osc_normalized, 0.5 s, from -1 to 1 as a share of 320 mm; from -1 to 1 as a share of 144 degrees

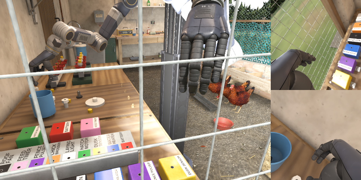R 599 -33 975, 4 3 -100, 99 -13 3, 37, tips 15 21 124, 23 73 126, 6 73 125, -10 40 66, -22 39 60. L 322 552 1109, 0 0 -100, -77 -64 0, 96, tips 15 12 123, 21 -106 124, 4 -106 125, -13 -107 122, -28 -104 102. Base. Camera 578 801 1221, -43 -82 -38, -88 47 -2

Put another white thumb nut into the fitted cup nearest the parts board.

[-0.052, 0.023, -0.104, -0.009, 0.012, -0.007, 0.22, 0.000, 0.000, 0.000, 0.000, 0.000, 0.000, 0.000, 0.000, 0.000, 0.000, 0.000, 0.000, 0.000, 0.000, 0.000, 0.000, 0.000, 0.000, 0.000, 0.000, 0.000, -1.00, 0.000, 0.000, 0.000, 0.000, 0.000, 0.000, 0.000, 0.000, 0.000, 0.000, 0.000, 0.000, 0.000, 0.000, 0.000, 0.000, 0.000, 0.000]
